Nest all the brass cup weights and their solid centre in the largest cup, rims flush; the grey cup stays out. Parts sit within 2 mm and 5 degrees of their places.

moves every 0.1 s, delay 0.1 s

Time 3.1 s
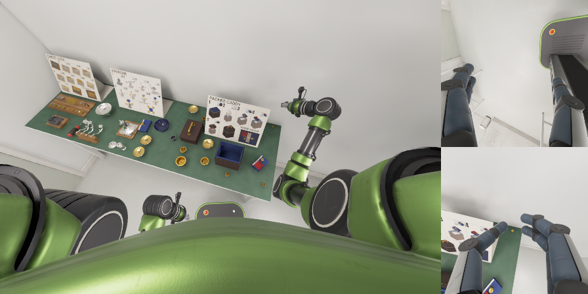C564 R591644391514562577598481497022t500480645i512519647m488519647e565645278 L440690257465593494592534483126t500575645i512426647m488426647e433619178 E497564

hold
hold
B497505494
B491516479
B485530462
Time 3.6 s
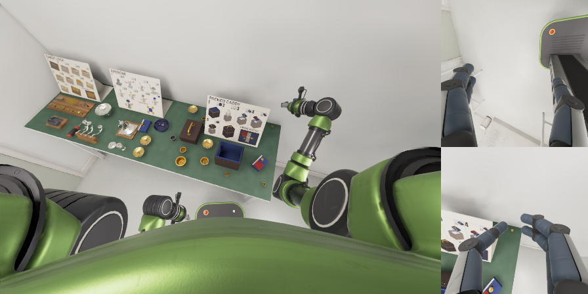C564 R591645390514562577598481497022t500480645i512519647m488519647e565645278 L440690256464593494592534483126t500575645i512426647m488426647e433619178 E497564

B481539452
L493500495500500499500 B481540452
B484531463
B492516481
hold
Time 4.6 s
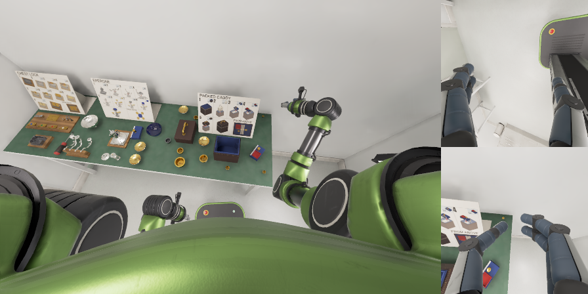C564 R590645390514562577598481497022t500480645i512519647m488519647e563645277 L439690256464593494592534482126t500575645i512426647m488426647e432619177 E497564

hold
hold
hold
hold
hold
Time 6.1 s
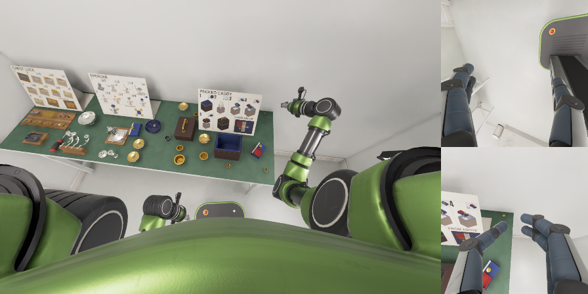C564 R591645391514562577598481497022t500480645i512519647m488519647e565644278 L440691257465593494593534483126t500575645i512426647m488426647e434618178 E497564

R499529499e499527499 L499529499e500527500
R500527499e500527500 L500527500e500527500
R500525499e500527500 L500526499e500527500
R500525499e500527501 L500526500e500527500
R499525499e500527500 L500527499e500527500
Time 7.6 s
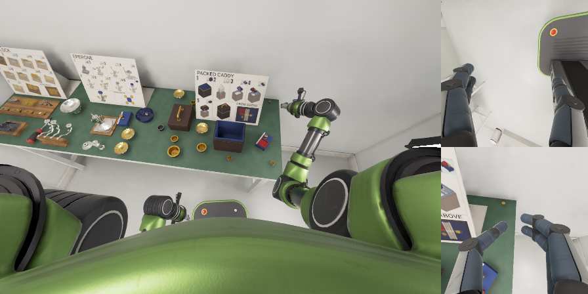C564 R591646391514562577598481497022t500480645i512519647m488519647e565644278 L440692257465593494592534483126t500575645i512426647m488426647e434618179 E497564

R499526499e500526500 L500526500e500526500
R500526499e500526500 L500526500e500526500
R500525499e500526500 L500525500e500526500
R500525499e500526500 L500526499e500526500
R500524499e500526500 L500525499e500526500
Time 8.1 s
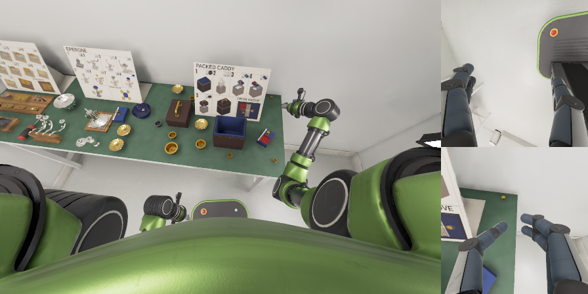C564 R591646391514562577598481497022t500480645i512519647m488519647e565644278 L440692257465593494593534483126t500575645i512426647m488426647e434618179 E497564

R500523499e500526501 L500524499e500526499
R500520500e501526503 L499520499e500525499
R499515500e501521503 L499515499e501521499
R499509500e501513502 L499510499
hold
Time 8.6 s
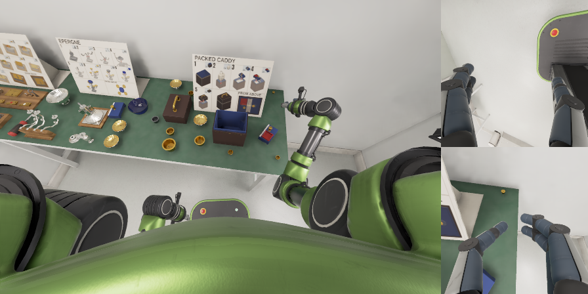C564 R591644391514562577598481497022t500480645i512519647m488519647e565644278 L440690257465593494593534483126t500575645i512426647m488426647e434618178 E497564

R500501499 L500502499
hold
hold
hold
R498506513
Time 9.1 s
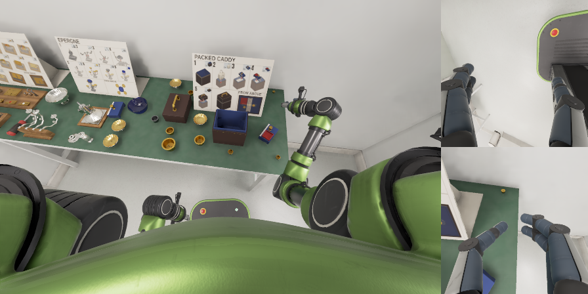C564 R591644391514562577598481497022t500480645i512519647m488519647e566645278 L440690257465593494593534483126t500575645i512426647m488426647e434619178 E497564

R497513528500500499500
R495520545501500498500
R495524555501500497500
R494526560501499497500
R495527561501499497500
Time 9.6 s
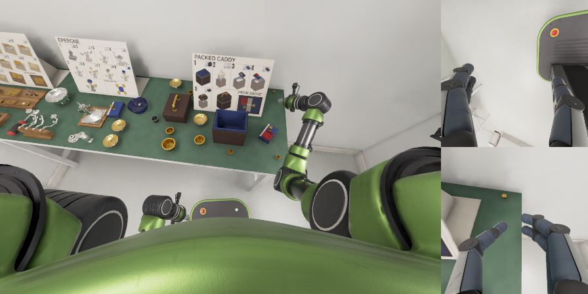C564 R590651406516561578598479497022t500480645i512519647m488519647e567643285 L440690257465593494593534483126t500575645i512426647m488426647e434619178 E497564

R494527561501499497500
R495527560
R495525557502500498500
R495523552
R496518542
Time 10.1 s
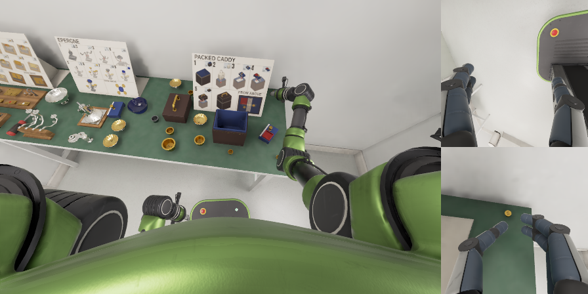C564 R588663431517559579597476497022t500480645i512519647m488519647e569633303 L440690256465593494593534483126t500575645i512426647m488426647e434619178 E497564

R496513532501500499500
R498507519
hold
hold
hold
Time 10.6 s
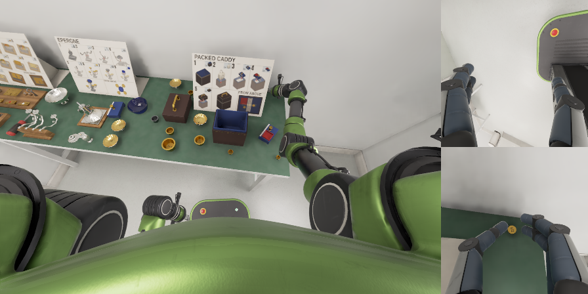C564 R587667442518558579597475497022t500480645i512519647m488519647e570623315 L440690256465593494593534483126t500575645i512426647m488426647e434619178 E497564

hold
hold
L500500500
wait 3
R499500499
R499502501
R500504502
R500504503
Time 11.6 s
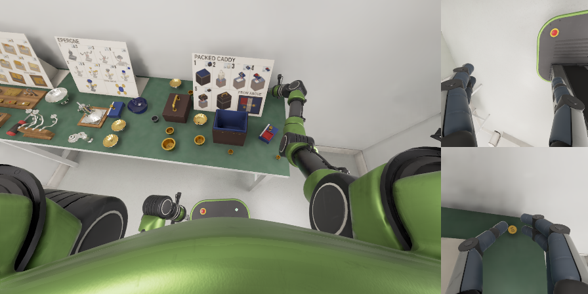C564 R587668443518559579597475497022t500480645i512519647m488519647e570623315 L440690257465593494593534483126t500575645i512426647m488426647e433619178 E497564

R500504502
R500504502
R499504501
R499505501
R499505500
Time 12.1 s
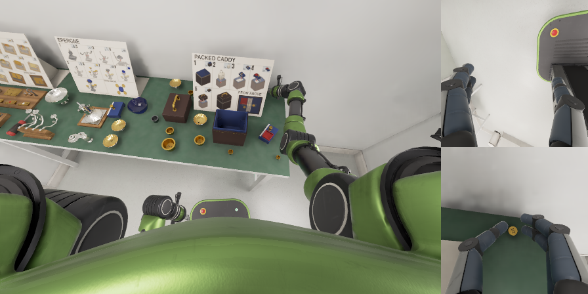C564 R587670444518559579597475497022t500480645i512519647m488519647e571621317 L440690257465593494593534483126t500575645i512426647m488426647e433619178 E497564

R500505499
R500504499
R500503499
R500503499
hold
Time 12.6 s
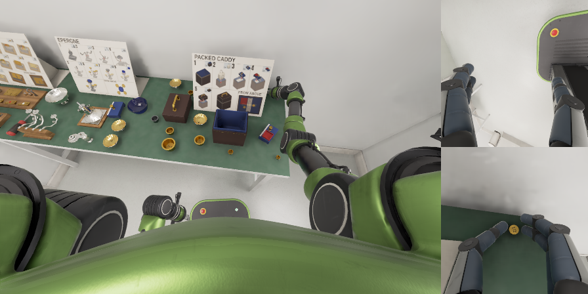C564 R587672444518558579597475497022t500480645i512519647m488519647e571621317 L440690257465593494593534483126t500575645i512426647m488426647e433619178 E497564

R500502499
R500502499
hold
R499502499
R499502499
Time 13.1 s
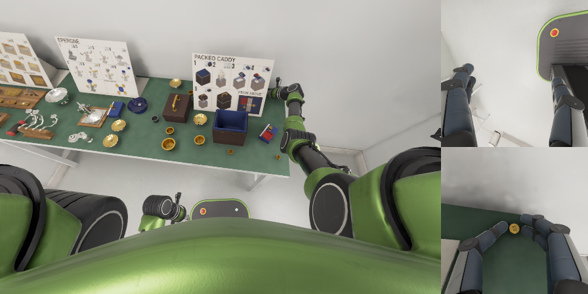C564 R587674444518558579597475497022t500480645i512519647m488519647e571620318 L440690257465593494593534483126t500575645i512426647m488426647e433619178 E497564

R499503499
R500499499
hold
Rt500499501
Rt500499501
hold
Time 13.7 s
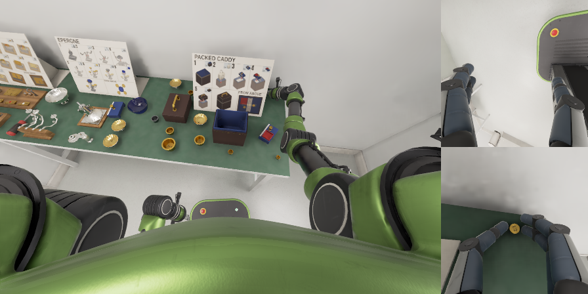C564 R587674444518558579597475497021t500481645i512519647m488519647e571620318 L440690257465593494593534483126t500575645i512426647m488426647e433619178 E497564

Rt500499500
hold
R499500499
R499501499t500498500
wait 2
R500501499499500500500t500499501i500499500m500499500
Rt500504501i500495500m500495500
hold
R500501499t500505500i500495500m500495500
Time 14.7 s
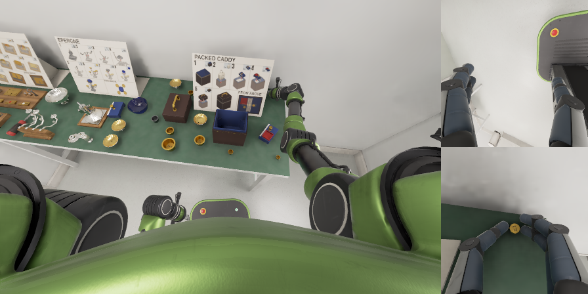C564 R587674444518559579597475497017t500482646i512516647m488516647e571620318 L440690257465593494593534483126t500575645i512426647m488426647e434619178 E497564

Rt500506500i500495500m500495500
Rt500503498i500499499m500498499
Rt500504498i500499499m500497499
Rt500503498
Rt500504499i500498500m500495499
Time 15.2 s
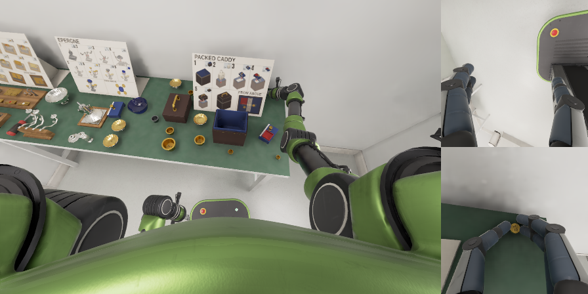C564 R587674444518559579597475497011t500486645i512512646m488515647e571620318 L440690257465593494593534483126t500575645i512426647m488426647e434619178 E497564

hold
hold
hold
R502491488500501500500
R504481476500503500500
R506471460501505500500t500503499m500494498
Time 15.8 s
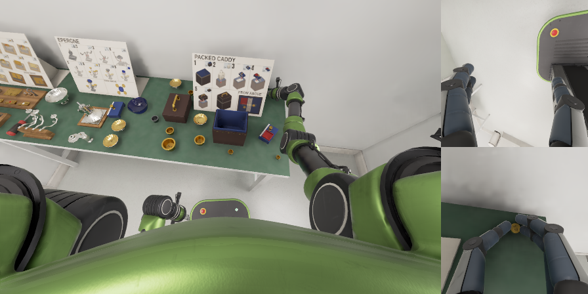C564 R587673442518559579597475497010t500486645i512510646m488515647e571621317 L440690257465593494593534482126t500575645i512426647m488426647e434619178 E497564

R505468449501507500500
R504471441501508500500m500493498
R503475438500508500500
R501480436500509500500
R498483436500511499500m500494498
